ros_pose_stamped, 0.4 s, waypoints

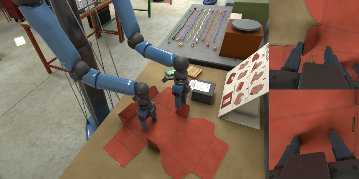R 497 -33 17, 18 1 -98, 4 -100 0, 69. L 573 141 74, 21 -18 -96, 4 -98 19, 51. Base. Camera 860 -444 763, -55 50 -67, 73 68 -9
right_pose: {position: {x: 0.4973, y: -0.0334, z: 0.0169}, orientation: {x: -0.996, y: -0.018, z: -0.088, w: 0.002}}
right_gripper: {position: 0.0694}
left_pose: {position: {x: 0.5728, y: 0.1410, z: 0.0735}, orientation: {x: 0.990, y: 0.031, z: 0.104, w: 0.093}}
left_gripper: {position: 0.0506}
base: {forward: 0.0000, left: 0.0000, turn_left: 0.000}

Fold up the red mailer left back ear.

right_pose: {position: {x: 0.4979, y: -0.0337, z: 0.0039}, orientation: {x: -0.996, y: -0.024, z: -0.088, w: 0.005}}
right_gripper: {position: 0.0698}
left_pose: {position: {x: 0.5760, y: 0.1341, z: 0.0717}, orientation: {x: 0.990, y: 0.031, z: 0.097, w: 0.102}}
left_gripper: {position: 0.0504}
